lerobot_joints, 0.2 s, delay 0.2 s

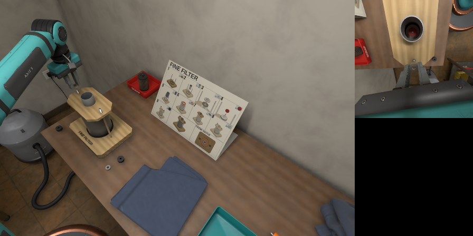R joints -26 4 83 0 93 -64, 629 274 1079, 0 0 -100, -100 0 0, 21. Base. Camera 281 -432 1654, 56 33 -76, 52 -85 1
{"j1.pos": -25.7, "j2.pos": 3.6, "j3.pos": 83.3, "j4.pos": 0.0, "j5.pos": 93.0, "j6.pos": -64.2, "grip.pos": 19, "forward.pos": 0.0, "left.pos": 0.0, "turn_left.pos": 0.0}

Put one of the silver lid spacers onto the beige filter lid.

{"j1.pos": -25.7, "j2.pos": 3.3, "j3.pos": 86.5, "j4.pos": 0.1, "j5.pos": 90.0, "j6.pos": -64.2, "grip.pos": 0, "forward.pos": 0.0, "left.pos": -0.1, "turn_left.pos": 0.0}
